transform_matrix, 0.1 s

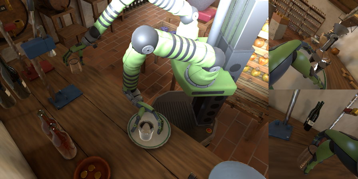R 835 -11 64, 32 16 -93, 84 41 36, 89, tips 15 -13 145, 23 91 144, 6 91 144. L 397 490 42, 12 93 -35, 98 -17 -14, 112, tips 15 23 143, 23 -104 144, 6 -104 144. Camera 456 921 810, -1 -67 -74, -100 3 -1
right matrix: -0.438 0.839 0.322 0.835 0.899 0.409 0.159 -0.011 0.002 0.359 -0.933 0.064; gripper: 0.089; thumb: 0.015 -0.013 0.145; index: 0.023 0.091 0.144; middle: 0.006 0.091 0.144
left matrix: 0.188 0.975 0.117 0.397 0.321 -0.174 0.931 0.490 0.928 -0.137 -0.346 0.042; gripper: 0.112; thumb: 0.015 0.023 0.143; index: 0.023 -0.104 0.144; middle: 0.006 -0.104 0.144

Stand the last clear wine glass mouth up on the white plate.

right matrix: -0.437 0.840 0.321 0.834 0.899 0.408 0.158 -0.011 0.001 0.358 -0.934 0.060; gripper: 0.081; thumb: 0.015 -0.008 0.144; index: 0.023 0.086 0.144; middle: 0.006 0.086 0.144
left matrix: 0.188 0.975 0.116 0.382 0.321 -0.172 0.931 0.462 0.928 -0.138 -0.346 0.063; gripper: 0.113; index: 0.023 -0.105 0.144; middle: 0.006 -0.106 0.144
